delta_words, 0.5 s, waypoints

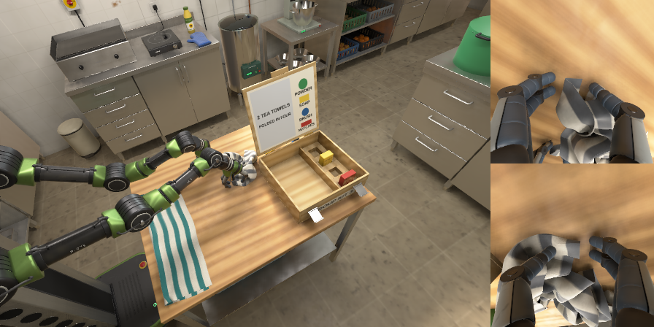R -146 935 671, -1 100 7, -97 0 -23, 49, tips 0 -33 145, 12 33 147, -12 33 146. L -297 936 803, 0 100 0, 57 0 82, 50, tips 0 34 145, 12 -33 146, -12 -33 146. Base. Camera 952, -8 76 64, 99 11 0

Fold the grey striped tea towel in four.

R left 1 down 4 near 1 tipaway 0 close 9t500503500i500495500m500495500 L down 2 tipaway 0 close 10t500495500i500505500m500505500 B500500500
